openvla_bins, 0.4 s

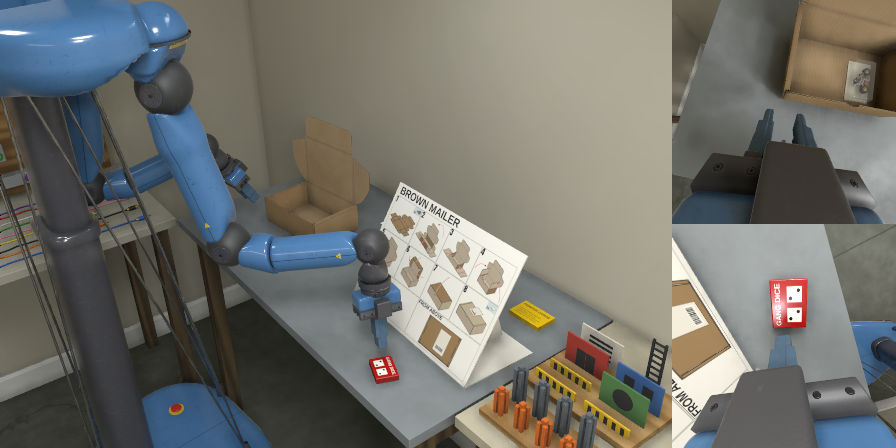R 97 253 1506, 11 93 35, -94 21 -26, 0. L -250 -84 2019, 46 54 70, 65 34 -68, 30. Base. Camera 1803, -6 -87 -49

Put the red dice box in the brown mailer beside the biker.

132 129 86 107 133 122 152 128 128 128 128 128 128 82 128 128 128
